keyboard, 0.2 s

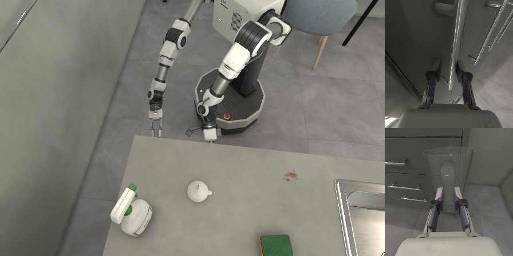R -186 1110 569, 6 30 -95, -100 0 -6, 20. L 94 974 396, 15 69 -71, 8 70 71, 32. Camera 1159, 0 88 48, 100 0 0

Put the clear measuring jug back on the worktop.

R> w1 x20 L> a1 f1
